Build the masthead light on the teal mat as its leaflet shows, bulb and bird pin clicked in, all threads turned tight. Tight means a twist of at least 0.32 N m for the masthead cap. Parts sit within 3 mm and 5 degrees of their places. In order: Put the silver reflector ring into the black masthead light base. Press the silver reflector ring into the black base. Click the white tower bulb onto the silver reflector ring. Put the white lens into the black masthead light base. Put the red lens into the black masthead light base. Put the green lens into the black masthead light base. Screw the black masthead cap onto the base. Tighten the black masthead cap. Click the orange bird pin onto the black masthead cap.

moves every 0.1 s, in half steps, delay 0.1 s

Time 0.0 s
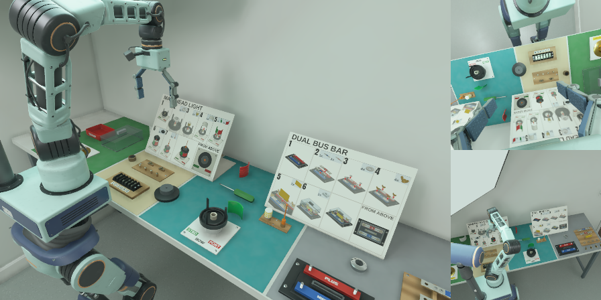C529 R445586483501600500414500551138e413519400

hold
B500499500
B500496500
B500491500
B500486500
B500482500
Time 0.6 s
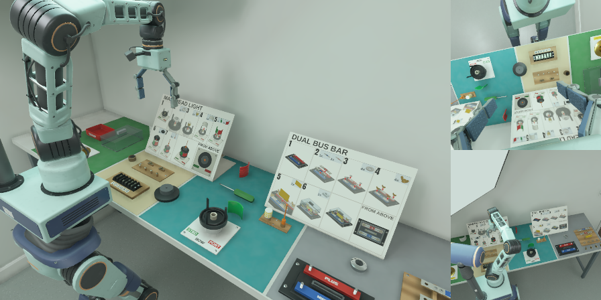C529 R446586482501600500414501551138e415519399

B500479500
B500475500
B500472500
B500469500
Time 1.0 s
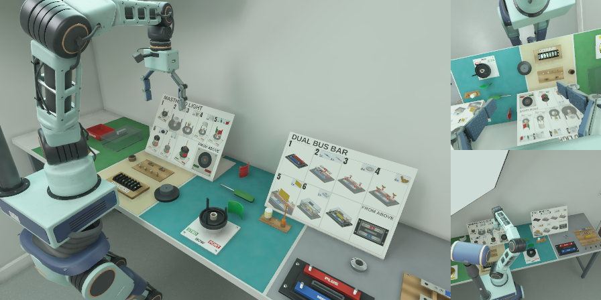C529 R454586477501600500414501551138e423519395

B500466500
B500464500
B500463499
B500463499
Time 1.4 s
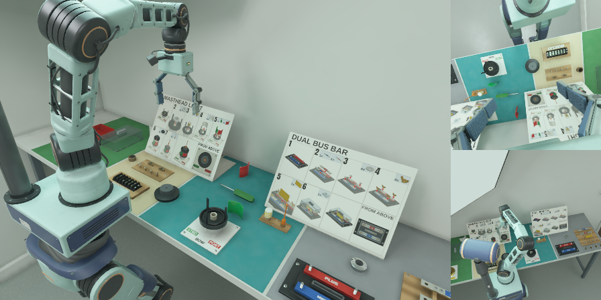C529 R467586470501600500414500551138e435519387

B500463500
B500462500
B500464500
B500465500
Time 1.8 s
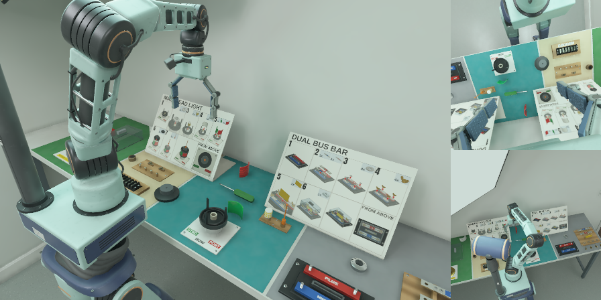C529 R481586461501600500414500551138e449519379

B500467500
B500469500
B500472500
B500475500
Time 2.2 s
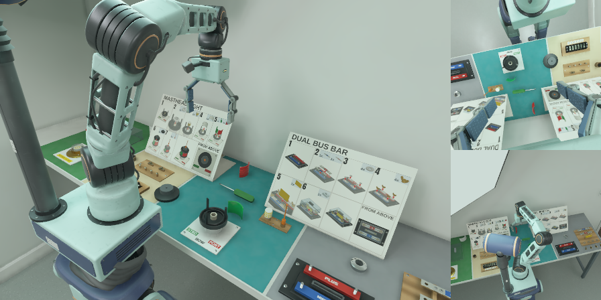C529 R494586454501600500414500551138e462519371

B500479500
B500482500
B500486500
B500491500
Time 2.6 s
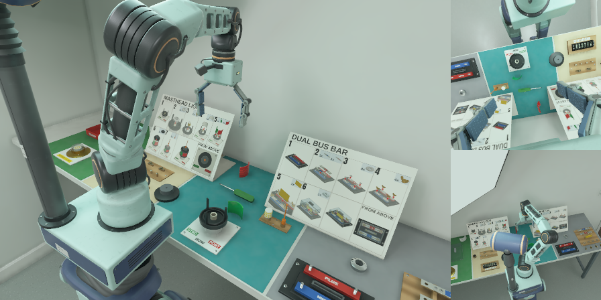C529 R502586449501600500414500551138e470519366

B500495500
hold
hold
hold
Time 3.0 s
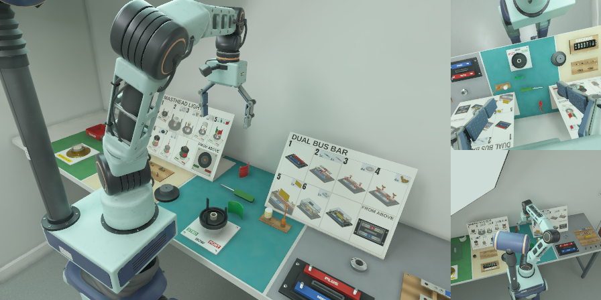C529 R504586447501600500414500551138e473519365

hold
hold
R517508491500504500460
R535518483500510500460
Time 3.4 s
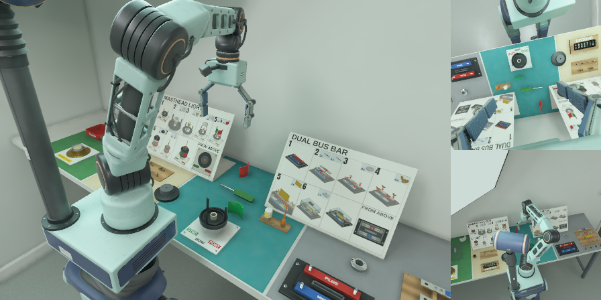C529 R504586448501600500414500551138e473519365

R558530470500516500460
R575538463500522500460e510506495
R585544456500524500460e518510495
R590544454500524500463e522510498
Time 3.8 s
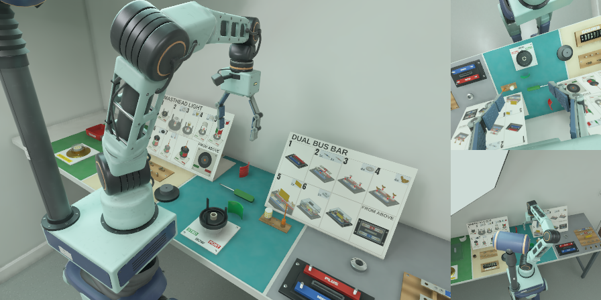C529 R516592442500600500421500561100e474519365

R587544456500524498500e526512500
R589544456500526498500e534516500
R589544456500526498500e540520499
R589544456500526498500
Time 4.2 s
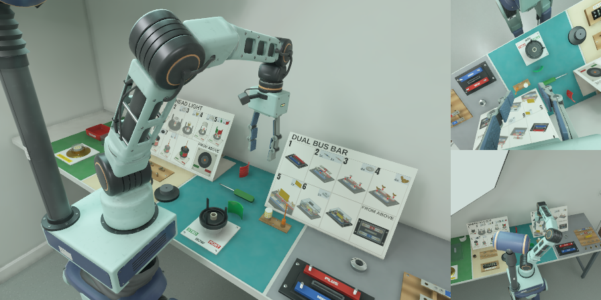C529 R536601432500600500434500575064e481522364

R590546454498526498500
R590546454498524498500
R589546456500524498500
R589544456500526498500
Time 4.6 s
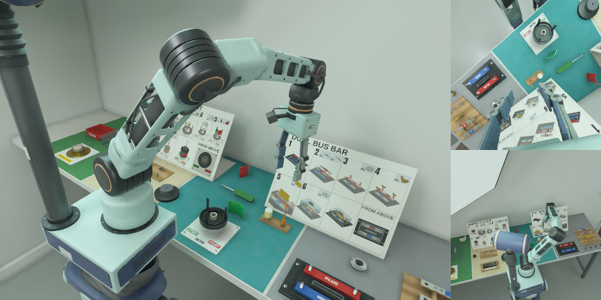C529 R555611422499600499449500586064e491529364

R591544457500526498500
R591544457500524498500
R589544456498524496500
R589544456498526496500
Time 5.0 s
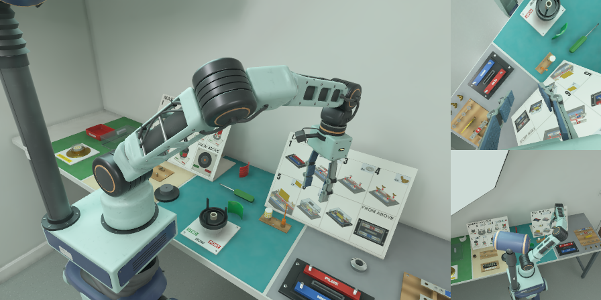C529 R575621412499600500466500594064e503539364

R589544456500526498500
R589546456500526498500
R589550458500526498500
R585556462498524498500
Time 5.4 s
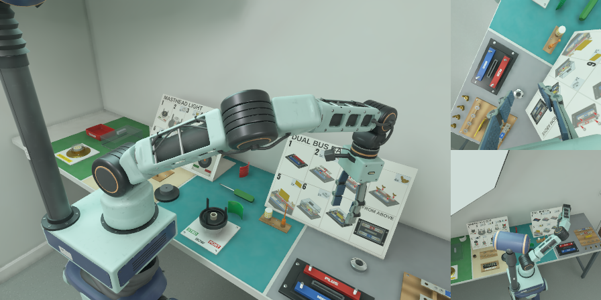C529 R594631402499600500485500599064e515553367

R571570467498520498500
R552586476500514498500
R531594486500508496500
R512592497
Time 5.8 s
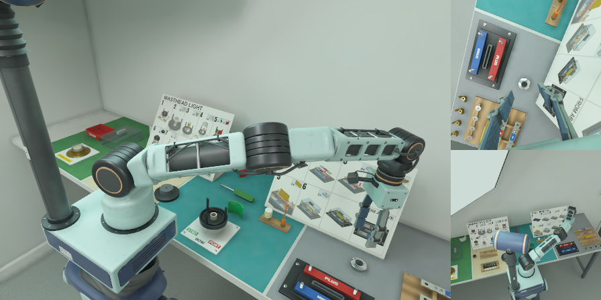C529 R609646395498600500500500600064e525570374

R502574502
R500552502
R500528500
R500512500
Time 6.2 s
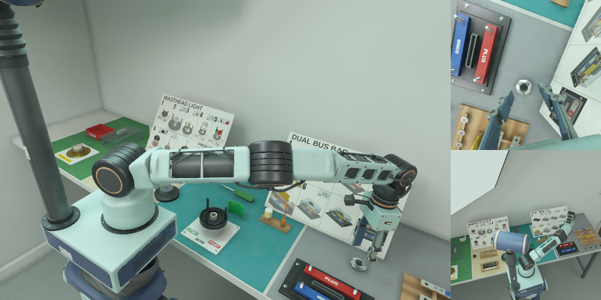C529 R611662394500600500501500600064e527578373

hold
R500502500
hold
hold
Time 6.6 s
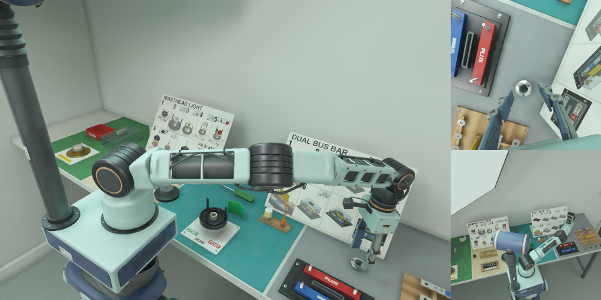C529 R611664394500600500501500600064e527578372

R500512494
R501524490
R501528492
R500524498
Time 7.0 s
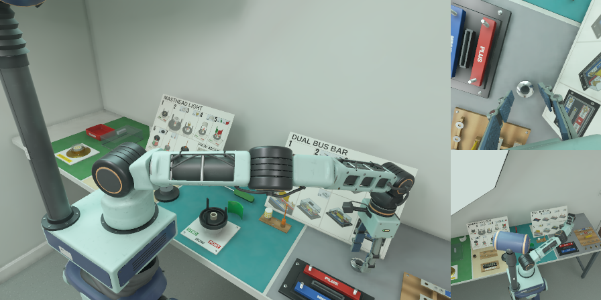C529 R611668393500600500501500600064e528580372

R500516500
R500508500
hold
hold
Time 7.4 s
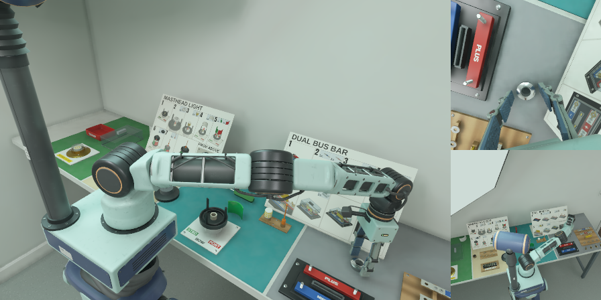C529 R611670393500600500501500600064e528582371

R500500500500500500475
hold
hold
hold
hold
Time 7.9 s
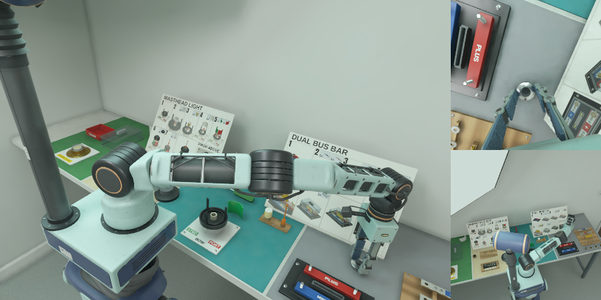C529 R611670393500600500501500600044e528582371

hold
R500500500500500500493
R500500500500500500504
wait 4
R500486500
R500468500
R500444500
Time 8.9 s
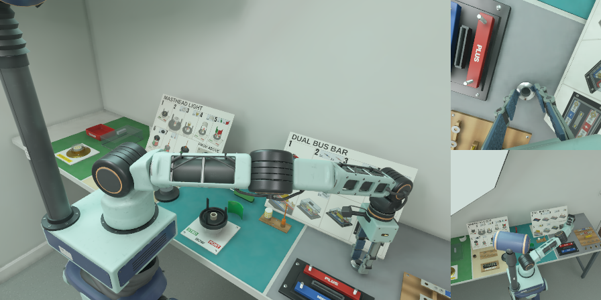C529 R611670393500600500501500600043e528581371

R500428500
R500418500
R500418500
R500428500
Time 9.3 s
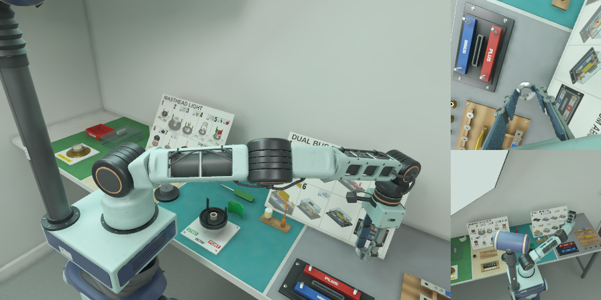C529 R611655393501600500501500600043e526574372

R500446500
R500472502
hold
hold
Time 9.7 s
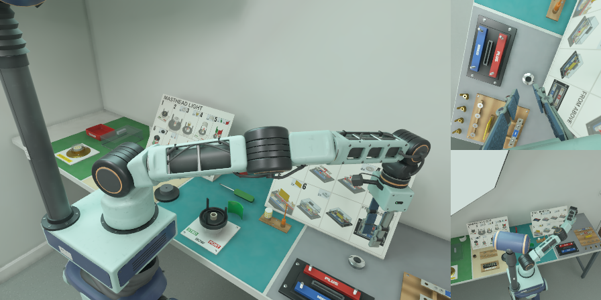C529 R611643393500600500501500600038e525570373

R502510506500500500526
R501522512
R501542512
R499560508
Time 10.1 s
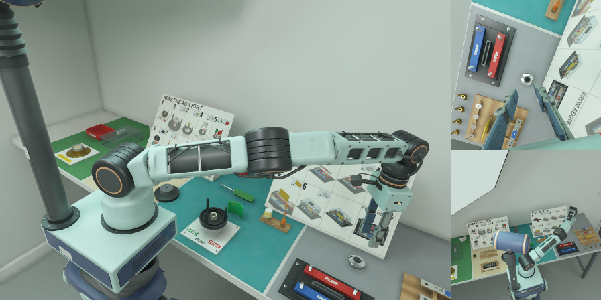C529 R611645394500600500501500600047e526571374

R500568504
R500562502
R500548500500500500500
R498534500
